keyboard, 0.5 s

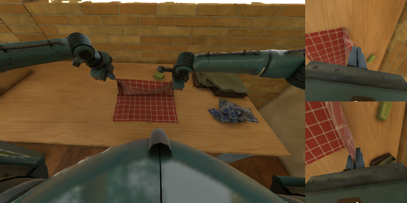R 117 371 430, 2 88 48, 4 -48 88, 2. L -208 319 435, 8 88 46, 22 -47 86, 2. Base. Head 3 50. Camera 496, 0 76 64, 100 0 0

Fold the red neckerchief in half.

R> d3 f21 s32 i2 z3 L> d2 f27 s42 k2 x2
